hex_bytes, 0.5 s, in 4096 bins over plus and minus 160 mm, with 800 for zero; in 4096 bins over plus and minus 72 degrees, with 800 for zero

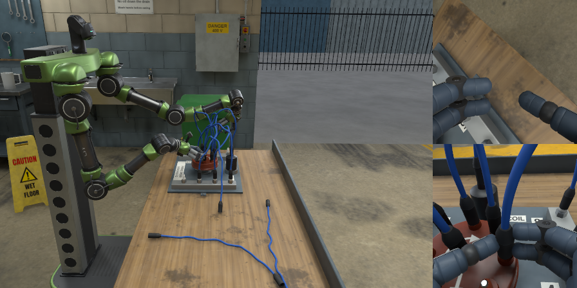R -47 628 1450, 91 41 7, 9 -3 -100, 10, tips 0 -13 129, 12 15 128, -12 14 130. L 42 627 1797, -53 84 6, 71 41 57, 26, tips 0 22 130, 12 -21 130, -12 -21 130. Base. Camera 750, 0 36 93, 100 -1 0

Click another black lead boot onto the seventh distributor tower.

78F7F5833800800800FFF8008157C180081081980081A83A8047FE801800800800CBB800800800800800800800800800800800800
